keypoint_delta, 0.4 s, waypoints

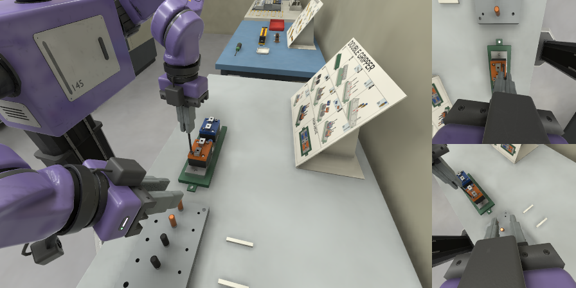R -82 284 188, 48 71 51, 72 1 -69, 26. L -71 301 391, -2 100 -5, -91 0 41, 4. Base. Camera 471, 0 68 73, 100 0 0

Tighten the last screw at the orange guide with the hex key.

R500500500 L495499499518501479505501524 B499500501
